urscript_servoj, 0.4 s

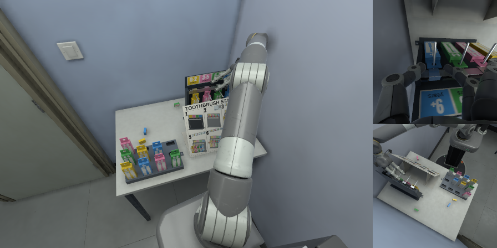R joints 38 53 -10 49 -3 89 -159, 661 -453 231, 22 12 -97, 9 99 15, 44, tips 0 -35 176, 30 123 159, 0 33 178, -30 124 157. Torso joints 752. Base. Head -23 49. Camera 13 125 819, 60 -26 -75, -39 -92 0
servoj([0.6573, 0.9300, -0.1799, 0.8494, -0.0577, 1.5618, -2.7793])
rq_move(181)
set_thumb([0.000, -0.035, 0.176])
set_index([0.030, 0.123, 0.159])
set_middle([0.000, 0.033, 0.178])
set_ring([-0.030, 0.124, 0.157])
set_torso([0.752])
set_base([0.000, 0.000, 0.0000])
set_head([-0.4043, 0.8536])

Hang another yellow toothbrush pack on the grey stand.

servoj([0.5721, 0.7513, -0.2393, 1.0691, -0.0397, 1.4783, -2.7385])
rq_move(180)
set_index([0.030, 0.125, 0.156])
set_head([-0.4023, 0.8544])
